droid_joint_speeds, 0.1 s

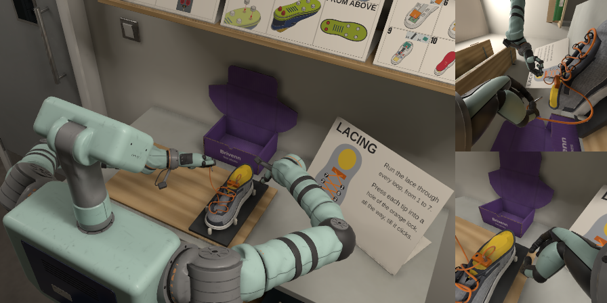R joints 65 46 -69 82 80 -44 77, 582 -84 150, -10 54 -84, 99 2 -10, 3, tips 15 28 91, 15 51 92, 5 36 62. L joints 45 51 -62 98 -35 -6 68, 549 87 157, 72 -29 -63, -14 83 -54, 0, tips 15 -36 91, 15 -48 92, 5 -38 53. Torso joints 357. Base. Camera -366 -492 1150, 66 37 -65, 49 -87 0

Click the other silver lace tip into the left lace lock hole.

[0.00, 0.00, 0.00, 0.00, 0.00, 0.00, 0.00, 0.96, 0.000, 0.000, 0.000, 0.000, 0.000, 0.000, 0.000, 0.000, 0.000, 0.00, 0.00, 0.00, 0.00, 0.00, 0.00, 0.00, 1.00, 0.000, 0.000, 0.000, 0.000, 0.000, 0.000, 0.000, 0.000, 0.000, 0.000, 0.000, 0.000, 0.00]
